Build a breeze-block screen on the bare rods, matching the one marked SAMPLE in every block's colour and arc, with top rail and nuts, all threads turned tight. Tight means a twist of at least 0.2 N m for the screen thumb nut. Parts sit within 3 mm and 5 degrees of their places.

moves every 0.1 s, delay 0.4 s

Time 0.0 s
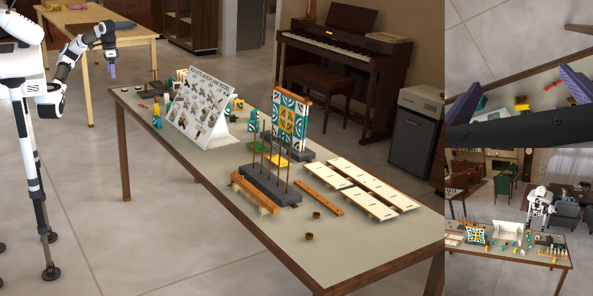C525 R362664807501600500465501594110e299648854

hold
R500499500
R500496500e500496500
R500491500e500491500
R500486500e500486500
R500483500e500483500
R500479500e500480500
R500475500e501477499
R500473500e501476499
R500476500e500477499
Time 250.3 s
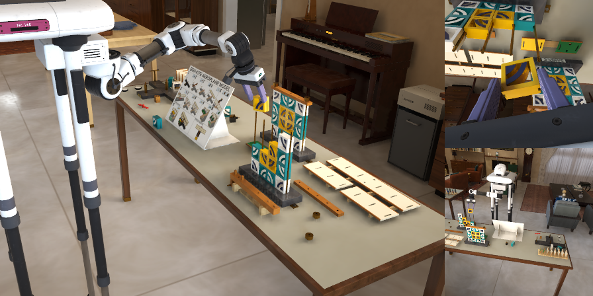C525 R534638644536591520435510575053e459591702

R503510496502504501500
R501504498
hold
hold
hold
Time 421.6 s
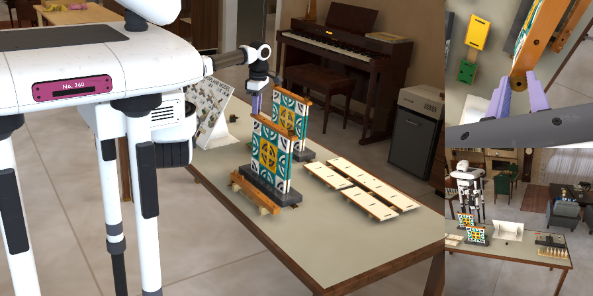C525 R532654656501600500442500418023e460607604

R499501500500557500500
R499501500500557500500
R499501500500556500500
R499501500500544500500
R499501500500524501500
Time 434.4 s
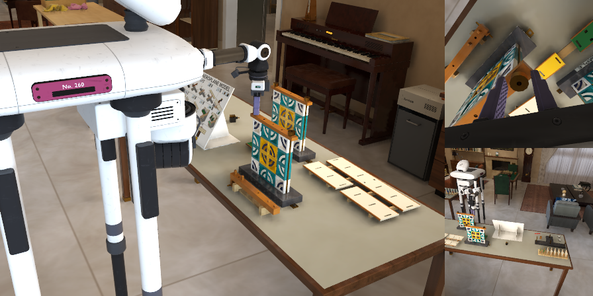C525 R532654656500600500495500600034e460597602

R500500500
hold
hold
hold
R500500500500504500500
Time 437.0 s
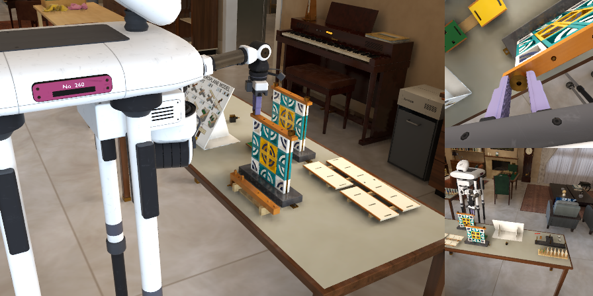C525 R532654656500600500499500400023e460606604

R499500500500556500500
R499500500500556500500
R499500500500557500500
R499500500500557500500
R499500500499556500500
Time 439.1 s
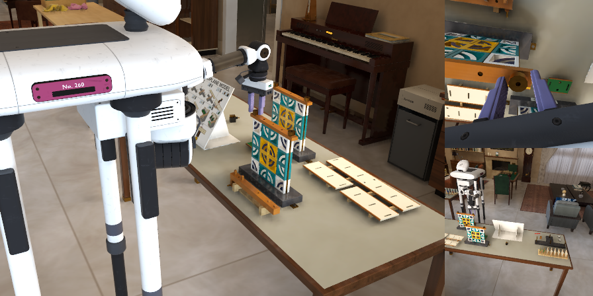C525 R532654656500600500420500560034e460609604

R500500499500445501500
R500500500500445501500e501502500
R500500500500445500500
R500501500501445500500
R500500500501445500500
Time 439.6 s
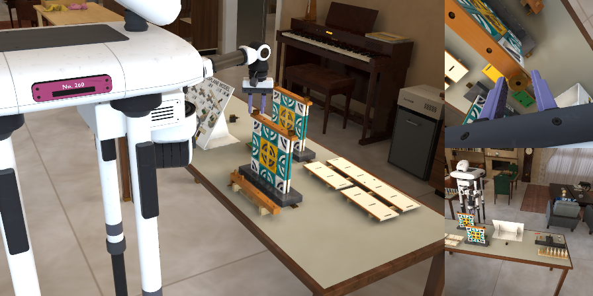C525 R532654656500600500404500473034e460608604

R500500500500445500500
R500500500500445500500
R500500500500445500500
R500499500501446500500
R500499500500445500500
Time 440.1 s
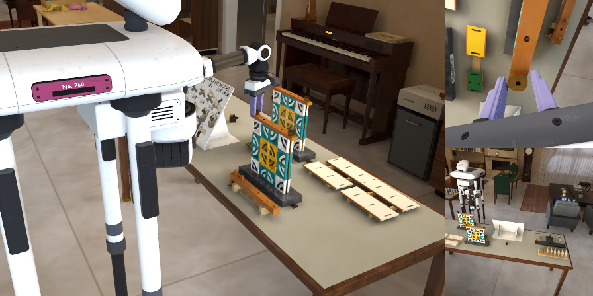C525 R532654656500600500458500409034e460607604

R500500500500445500500
R500501500500445500500
R500500500501446500500
R500499500501445500500
R500499500500445500500
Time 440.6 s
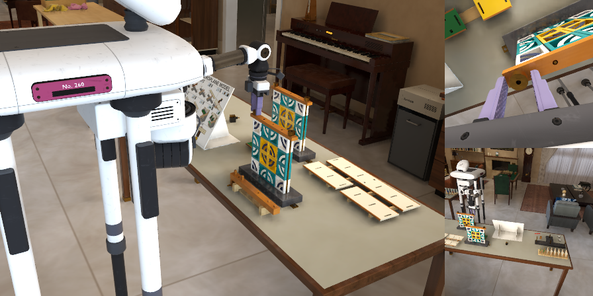C525 R532654656500600499550499414034e460605604

R500500500500445500500
R500500500500445500500
R500500500500445500500
R500500501500445500500
R500500500500446500500
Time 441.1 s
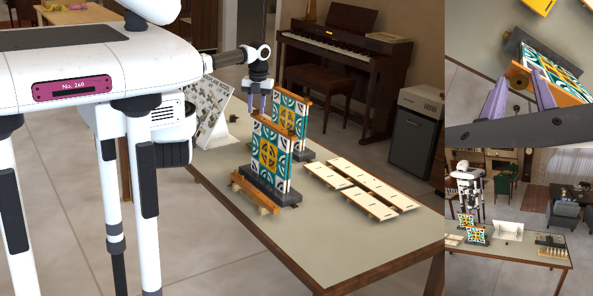C525 R532654656500600500600500501034e460603603

R500500500500446500500
R500500500500445500500
R500499500500445500500
R500500500500445501500
R500500500500457501500e501498499
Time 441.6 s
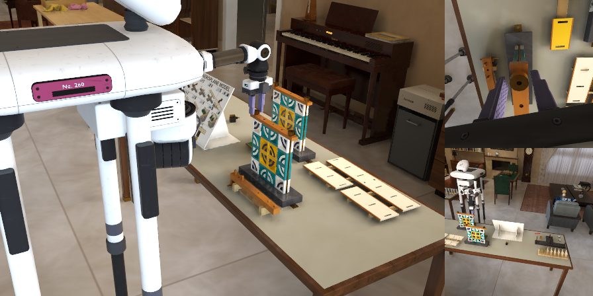C525 R532655656500600500565500576034e460600602

R500500500500477500500
R500500500
hold
R500500500500500500466
R500500500
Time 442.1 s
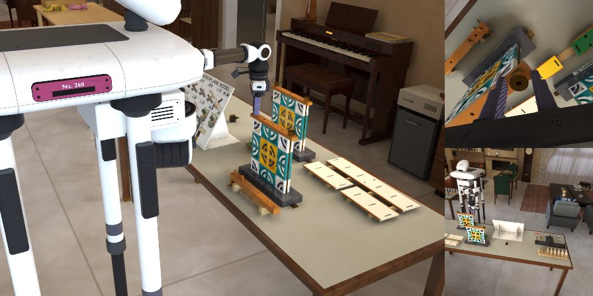C525 R532654656500600500493500600034e460598602

hold
hold
hold
hold
R500500500500512500500
R500500500500534500500
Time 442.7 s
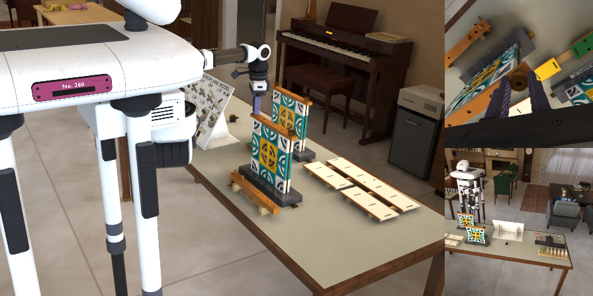C525 R532654656500600500492500600024e460598602

R500500500500551500500
R500500500500557500500
R500500500500557500500
R500500499500557500500
R500500499500557500500
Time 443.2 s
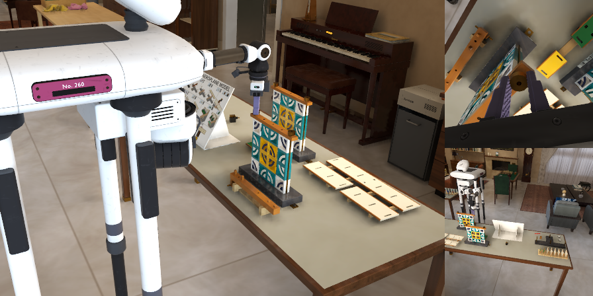C525 R532654656500600500531500595023e460600602

R500500499499558500500
R500500499499558500500
R499500499499558500500
R499500499499557500500
R499500499499557500500
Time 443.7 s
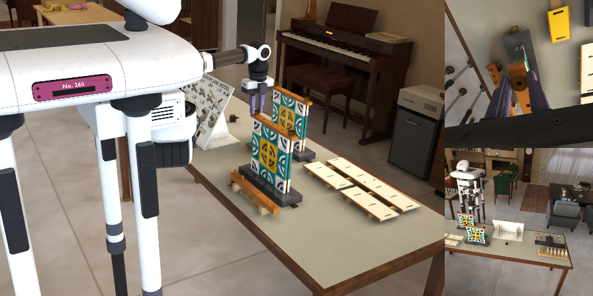C525 R532654657500600500597500525023e460602603

R499500499499558500500
R499500499499558500500
R499500499499558500500
R499500499499558500500
R498500499500558500500
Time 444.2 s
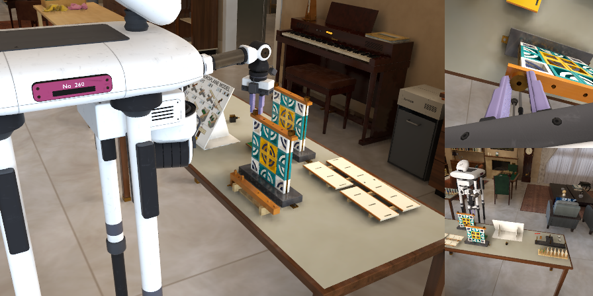C525 R532654657500600500573500432023e460605603

R498500499500558500500
R498500500500546500500
R498500500499524501500
hold
R499500500500502501500
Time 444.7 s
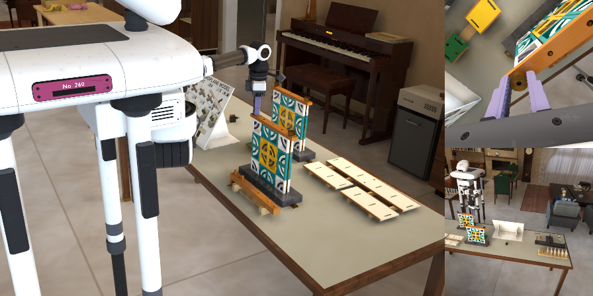C525 R532654656501600500473500404023e460606604

hold
hold
R499500500500513500500
R498500500500526500500
R499500500500533500500
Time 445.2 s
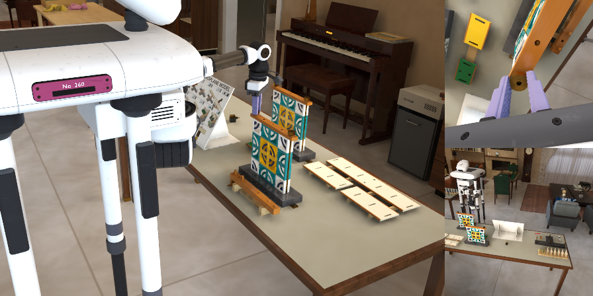C525 R532654656500600500462500408023e460607604

R499500500500532500500
R499500500500521500500
hold
R499500500500503501500
hold
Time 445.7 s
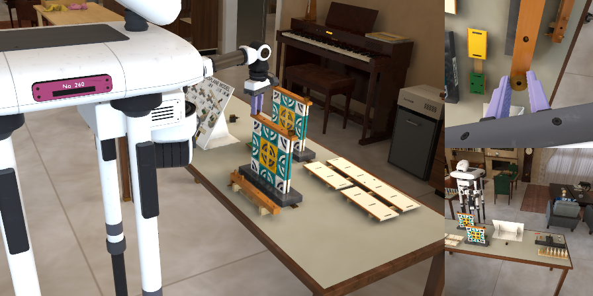C525 R532654656501600500430500429023e460607604

hold
R499500500500501500519
hold
hold
hold
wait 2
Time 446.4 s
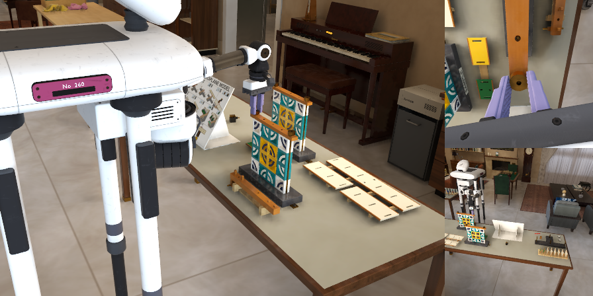C525 R532654656501600500425500434023e460607604

hold
hold
R500492500500500500517
R500483500
R501471499
R500464499
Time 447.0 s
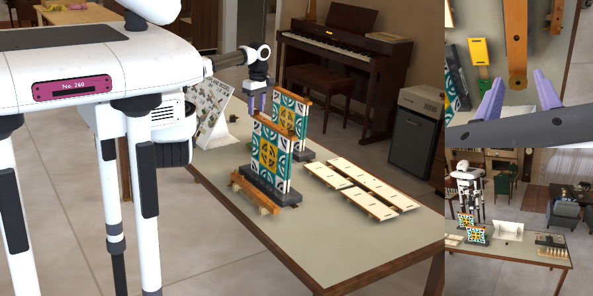C525 R532654656500600500424500435042e460607604

R501461499
R500463500
R500472499
R500482500
R500492500
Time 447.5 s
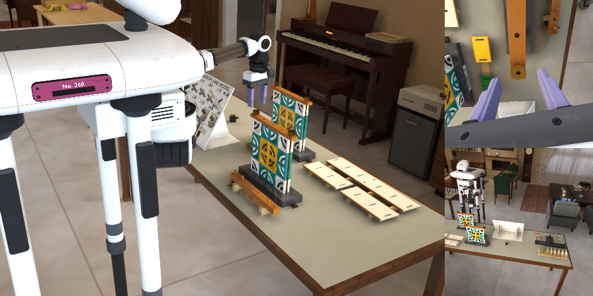C525 R532642656500600500424500435059e462600603

hold
hold
hold
R500500500
hold
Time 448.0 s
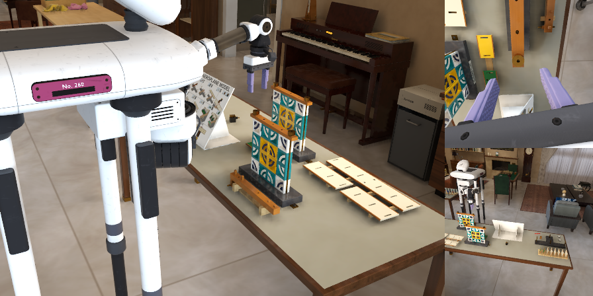C525 R532632656500600500424500435059e465596602

hold
hold
hold
hold
hold
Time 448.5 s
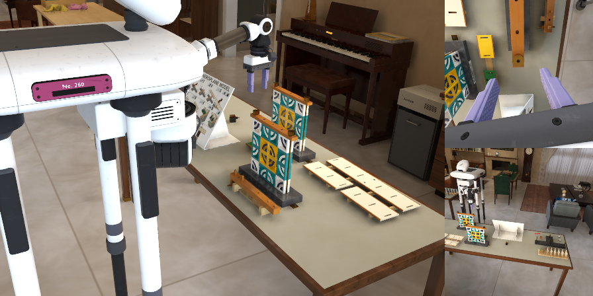C525 R532632656500600500424500435059e465596602

hold
hold
hold
hold
hold
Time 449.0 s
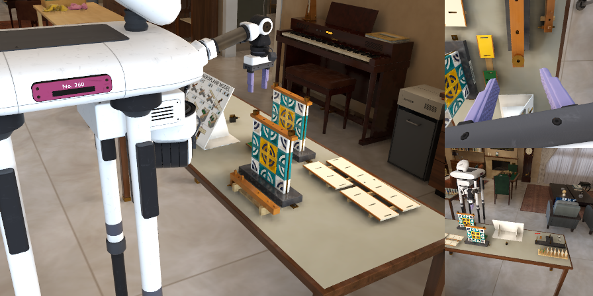C525 R532632656500600500424500435059e465596602

done
